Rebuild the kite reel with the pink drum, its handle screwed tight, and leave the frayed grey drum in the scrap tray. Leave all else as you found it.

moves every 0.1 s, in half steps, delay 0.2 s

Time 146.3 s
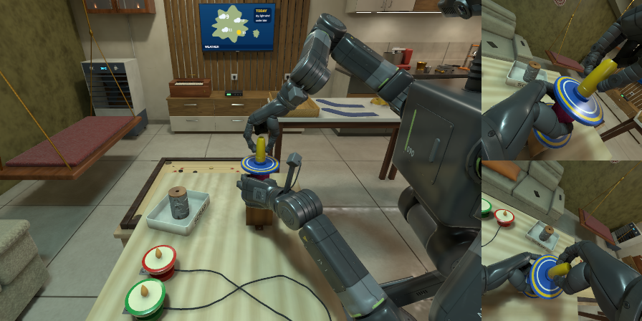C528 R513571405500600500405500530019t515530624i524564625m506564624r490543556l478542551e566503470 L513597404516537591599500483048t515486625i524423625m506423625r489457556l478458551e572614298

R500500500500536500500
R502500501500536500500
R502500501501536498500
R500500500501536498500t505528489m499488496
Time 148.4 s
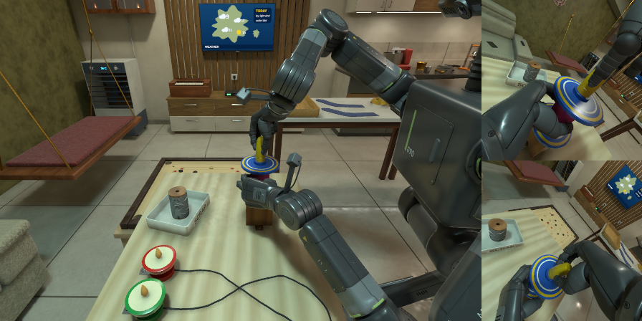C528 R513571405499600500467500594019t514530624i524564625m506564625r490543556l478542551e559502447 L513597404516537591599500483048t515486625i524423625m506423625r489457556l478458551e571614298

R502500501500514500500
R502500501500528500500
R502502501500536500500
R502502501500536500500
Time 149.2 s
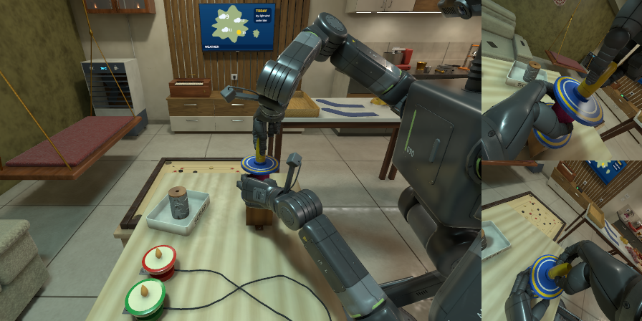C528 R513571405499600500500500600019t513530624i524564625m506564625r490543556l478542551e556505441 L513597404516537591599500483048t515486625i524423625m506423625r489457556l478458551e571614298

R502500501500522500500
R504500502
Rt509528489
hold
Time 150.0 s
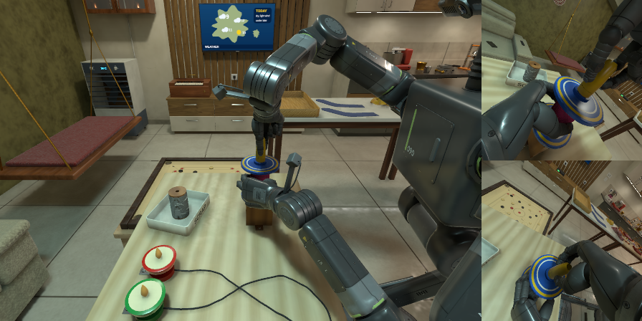C528 R513571405500600500519500598019t513530624i524564625m506564625r490543556l478542551e555506439 L513597404516537591599500483048t515486625i524423625m506423625r489457556l478458551e572613298

R504500502500534500500
R504500502500534500500
R501500503499534502500e499500488
R501500503499534502500
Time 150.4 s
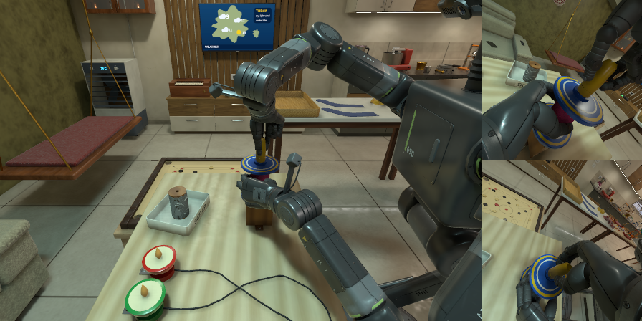C528 R513571405500600500540500592018t513530624i524564625m506564625r490543556l478542551e553511438 L513597404516537591599500483048t515486625i524423625m506423625r489457556l478458551e571614298

R502500501499532502500t511528489i497487496e502494486
R503500503500522500500
hold
Rt513528489i497486495 Lt502469493
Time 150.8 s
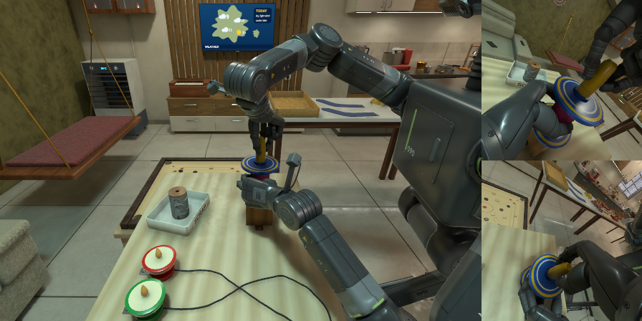C528 R513571405500600500557500582018t511531623i524564625m506564625r490543556l478542551e553511436 L513597404516537591599500483048t515486624i524423625m506423625r489457556l478458551e571613298

hold
hold
R502498501498494499500t507515496i499493498m500494498
R501498503498490499500t499500500i500500501m500499500
R503498503t500499500i500501500m500501500
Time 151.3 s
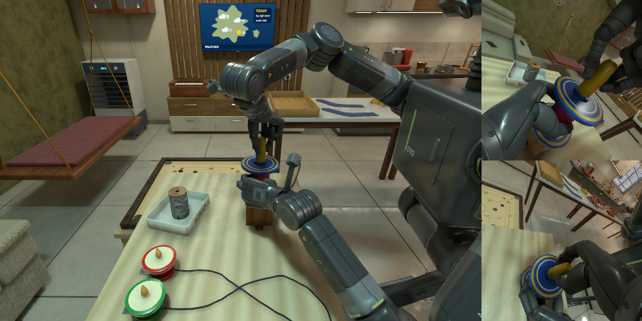C528 R513571405500600500560500580018t511531623i524564625m506564625r490543556l478542551e553510435 L513597404516537591598500483048t515486625i524423625m506423625r489457556l478458551e571613298

R504498502499490502500t500499500i500502500m500502500
R502498501500454500500t501499500i500502500m500503500e503496517
R502498501500412500500t501498500i500503500m500503500e516472523
R502498501500384500500t502494500i499505500m500505500r500499504l500499501e528454535
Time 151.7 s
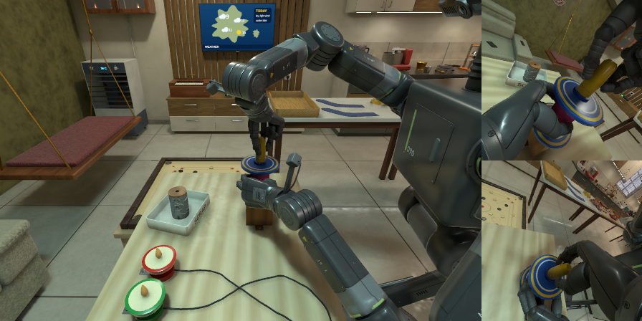C528 R513571405500600500555500583022t510528624i525565625m506565625r490543556l478542551e553510436 L513597404516537591599500483048t515486625i524423625m506423625r489457556l478458551e571613298

R504496502501378503500t503494500l501498505
R504496502500380500500t503497500r500498507l500499504
R504498502500382500500t502504500i500497500m501496500r500498507l501499507
R502498501500380500500t501510500i500491500m501490500
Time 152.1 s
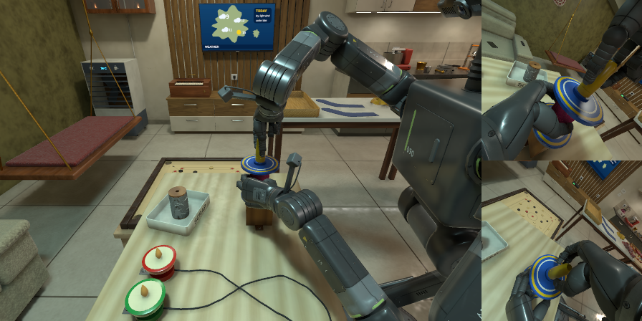C528 R513571405500600500480500598033t513522624i524571625m506571625r490542559l479540554e559502446 L513597404515537591599500483048t515486625i524423625m506423625r489457556l478458551e572614298

R504498502500388500500t501511500i500489500m500489500
R504496502500426500500t501506499i499497500m500497499l500500501
Rt501516495i499495498m499494496r500501498l500500498
R501498498500494500500t501527489i498489495m499490494r500500497
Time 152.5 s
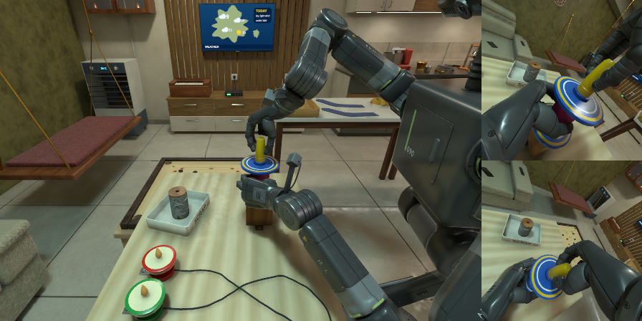C528 R513571405500600500421500562022t515527625i524564626m507564626r490540566l479539560e563501460 L513597404516537591599500483048t515486625i524423625m506423625r489457556l478458551e571614298

R501498498t501527489i498487495m499489494r500500497l501500497
Rt502527490i498485495m500487495r500500497
Rr500500497l501501498
R502498501499510502500r500500497l500500498
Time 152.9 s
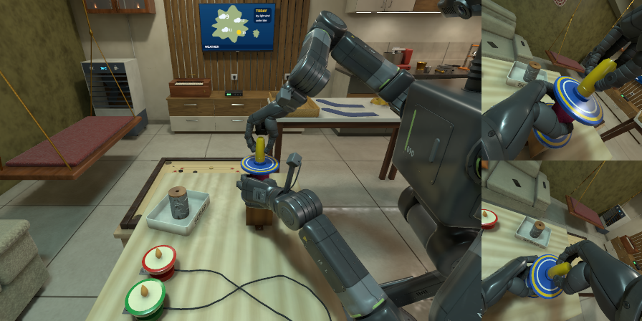C528 R513571405500600500413500550019t515530623i524565625m505564625r490540563l479539557e564502464 L512597404515537591599500483048t515486625i524423625m506423625r489457556l478458551e571614298

R500498500499524502500t501524491i498487496m500488495r500500497l500500498
R500498500500536500500t501519494i498490497m500491496l500500498
R502498501500540500500t502522493i498489497m500489496r500501497l500501498
R502498501500540500500t504525491i498488496m500488495l500501498
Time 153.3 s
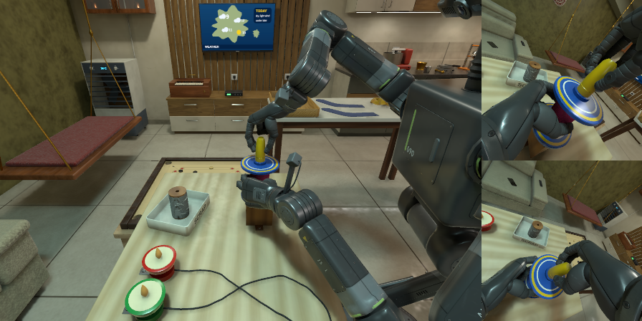C528 R513571405499600500419500558019t514530624i524564625m506564625r490540559l479540554e563502460 L513597404515537591599500483048t515486625i524423625m506423625r489457556l478458551e571614298

R502498501500542500500t506528489i497487496m499486494l500501498
R504500502500542500500r499501499
R504500502500540500500t509528489l500501499
R504500502500536500500i498489496r499501499
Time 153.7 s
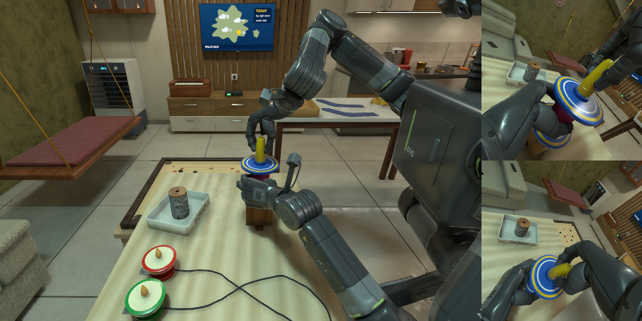C528 R513571405499600500438500578018t509530623i524562625m506564625r490541557l478541552e560502454 L513597404516537591599500483048t515486625i524423625m506423625r489457556l478458551e571614298

R504500502501526498500t512528490i498488496r500502499
R504498502501518498500
R502498501500514500500
R502500501500514500500t514527489i497488495
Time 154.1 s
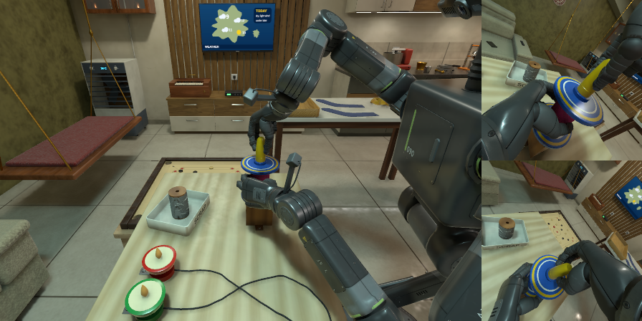C528 R513571405500600500456500590017t508531623i524562625m505564625r490543556l478542551e559503449 L513597404516537591599500483048t515486625i524423625m506423625r489457556l478458551e571614298

R502500501500514500500
R502498501500500500500t516528489i497487495 L502498501500500500500
hold
hold
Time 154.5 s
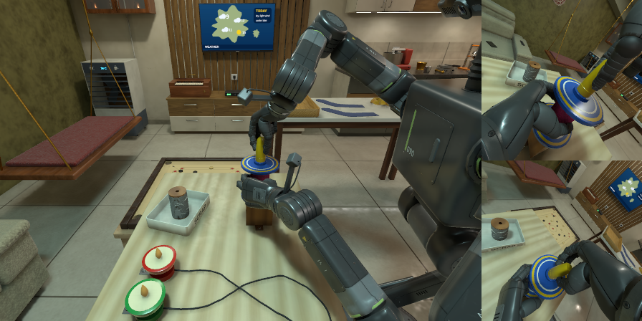C528 R513571405500600500463500593017t508531623i525563624m505564625r490543556l478542551e558503448 L513597404516537591598500483048t515486625i524423625m506423625r489457556l478458551e571613298

hold
Rt516528489i496486495
Rt515525491i497487496m500488495 Lt502472494i498515497m500514497
Rt507512497i498494498m500494498 Lt501487499i499507499m500506499
Rt499500500i501500500m499500500 Lt500501500i500499500m499500500
R502498501t500499500i500501500m500501500 Lt500501500m500499500
Rt501499500i500502500m500502500 Lt500501500i500498500m500499500
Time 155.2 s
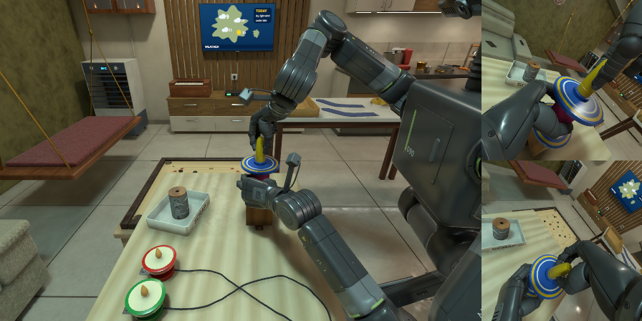C528 R513571405500600500460499592017t509531623i525563625m506564625r490543556l478542551e559503449 L513597404517537591598500482049t515486625i524422625m506422626r489457556l478458551e571613298

Rt501499500i500502500m500502500 Lt500501500i500498500m500498500
Rt501497500i500504500m500504500 Lt500503500i500496500m500496500
Rt504489500i499510500m500509500r500498504l501498502 Lt500508500i500492500m500491500r500502504l501502503
Rt505485500i499515500m501514500r500499503l501497503 Lt500512500i500487500m500487500r500501504l501503504
Rr500498507l501498506 Lr501502507l500501503
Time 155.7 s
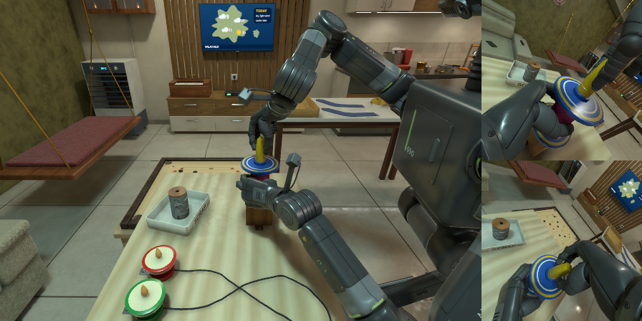C528 R513571405500600500460500592024t509528624i525566625m505567625r490543556l478542551e559503448 L513597404516537591598500483055t515489625i524419625m506419626r489457556l478458551e571613298

Rt503493501r500500504 Ll501502503
Rr500500502l500500503 Lr500501505l501502503
Rr500500502l500500502 Lr500500502
Ri499500501l500500502 Lr500500502
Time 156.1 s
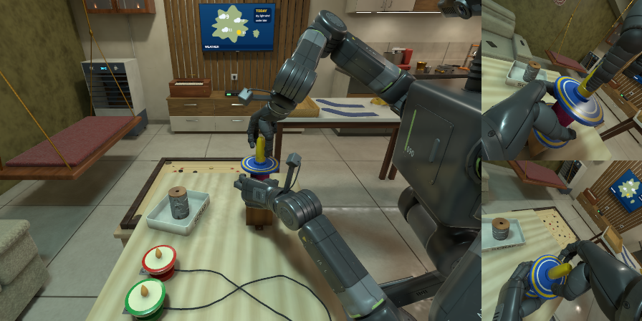C528 R513571405500600500461500592052t514513624i524581625m506581625r490541562l479539557e559503448 L513597404516537591598500483079t515501625i524406626m506406626r490460563l478460555e571613298

Rr500500502 Ll500499501
Rr500500502 L503498499
R502496501 Ll500499501
R502486501500494500500r500499501 Ll500500501
R504472502500484500500r500499501 L503496499
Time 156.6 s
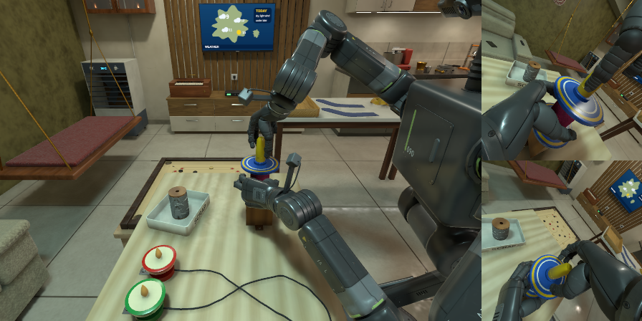C528 R513571405500600500460500592054t515512625i524581626m506581625r490541565l479539559e559503448 L513597404516537591598500483080t515501625i524406625m506406626r490460566l479461558e571613298

R504454502500474500500 L498494479
R504442502500468500500 L495492454
R502436501500464500500 L488488424
R503438503500462500500 L483484400
